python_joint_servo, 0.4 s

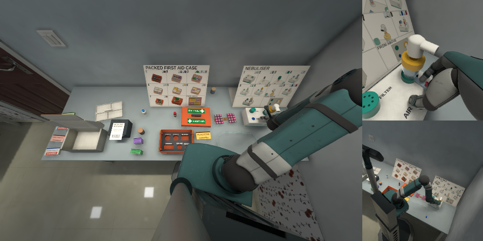R joints 34 39 131 -34 40, 491 -248 97, 41 19 -89, 43 -90 0, 22, tips 15 21 124, 15 72 126, 6 43 75. Torso joints 694. Base. Camera -4 191 822, 39 12 -92, 29 -96 0
arm.servo_j([0.589, 0.682, 2.279, -0.601, 0.697])
arm.gripper.move(0.022)
arm.move_thumb(0.015, 0.021, 0.124)
arm.move_index(0.015, 0.072, 0.126)
arm.move_middle(0.006, 0.043, 0.075)
torso.move(0.694)
base.move(0.000, 0.000, 0.000)

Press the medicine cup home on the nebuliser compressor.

arm.servo_j([0.585, 0.666, 2.288, -0.590, 0.701])
arm.gripper.move(0.023)
arm.move_index(0.014, 0.076, 0.126)
arm.move_middle(0.006, 0.044, 0.075)
